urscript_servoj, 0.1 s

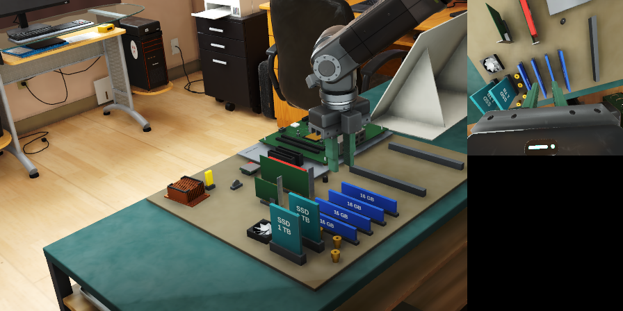R joints -28 25 101 -1 54 41, 443 129 127, 0 -1 -100, -23 -97 1, 27. Torso joints 475. Base. Camera -230 970 670, 69 -58 -43, -68 -73 -10
servoj([-0.4897, 0.4431, 1.7643, -0.0099, 0.9393, 0.7229])
rq_move(193)
set_torso([0.475])
set_base([0.000, 0.000, 0.0000])

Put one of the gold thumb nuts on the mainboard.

servoj([-0.6146, 0.4165, 1.7828, 0.0017, 0.9475, 0.5960])
rq_move(194)
set_base([0.000, 0.000, 0.0003])
